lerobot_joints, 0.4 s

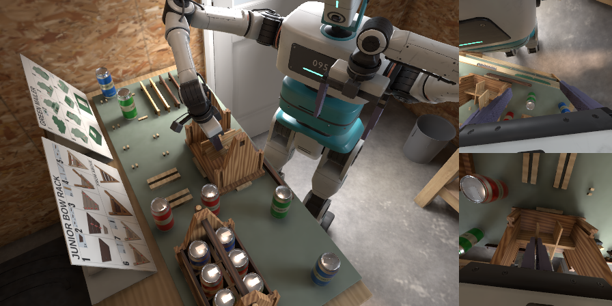R joints 114 39 -118 98 -58 81 73, 418 -179 153, -24 10 -97, -40 -91 0, 5. L joints 138 41 -93 122 -45 95 -98, 273 137 334, 0 0 -100, 0 100 0, 128. Torso joints 388. Base. Camera 945 258 967, -50 -37 -78, -60 80 0
{"right_j1.pos": 114.3, "right_j2.pos": 39.3, "right_j3.pos": -117.8, "right_j4.pos": 97.8, "right_j5.pos": -58.0, "right_j6.pos": 80.6, "right_j7.pos": 72.7, "right_grip.pos": 4, "left_j1.pos": 137.7, "left_j2.pos": 41.1, "left_j3.pos": -93.3, "left_j4.pos": 122.3, "left_j5.pos": -44.7, "left_j6.pos": 94.6, "left_j7.pos": -97.9, "left_grip.pos": 100, "t1.pos": 387.9, "forward.pos": 0.0, "left.pos": 0.0, "turn_left.pos": 0.0}

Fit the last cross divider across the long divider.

{"right_j1.pos": 118.4, "right_j2.pos": 40.4, "right_j3.pos": -118.8, "right_j4.pos": 107.4, "right_j5.pos": -64.2, "right_j6.pos": 76.3, "right_j7.pos": 81.1, "right_grip.pos": 0, "left_j1.pos": 137.7, "left_j2.pos": 41.2, "left_j3.pos": -93.3, "left_j4.pos": 122.3, "left_j5.pos": -44.7, "left_j6.pos": 94.6, "left_j7.pos": -97.9, "left_grip.pos": 100, "t1.pos": 387.9, "forward.pos": 0.0, "left.pos": 0.0, "turn_left.pos": 0.0}
